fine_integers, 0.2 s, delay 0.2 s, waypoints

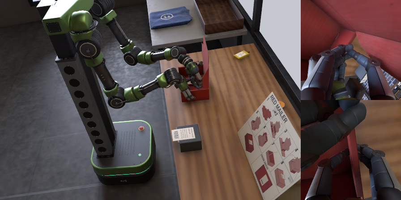R 567 -149 33, 44 -12 -89, -4 -99 11, 3, tips 0 -9 144, 12 11 146, -12 11 146. L 618 -147 110, 32 -44 -84, 49 -69 54, 0, tips 0 0 142, 12 -3 145, -12 -2 145. Base. Camera 518 -1466 1235, -11 74 -67, 99 2 -15
56690,-14891,3273,29474,-164,6811,290,0,-894,14393,1151,1119,14550,-1151,1093,14615,61793,-14726,10975,24665,7886,2379,0,0,5,14195,1151,-256,14465,-1151,-200,14485,0,0,0

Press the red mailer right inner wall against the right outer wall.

56651,-14869,2626,29347,-212,6815,0,0,1776,12691,1151,-1102,13475,-1152,-1252,13372,61646,-14403,8302,24610,7897,2303,48,0,497,14339,1152,-485,14593,-1152,-532,14601,-3,2,-1
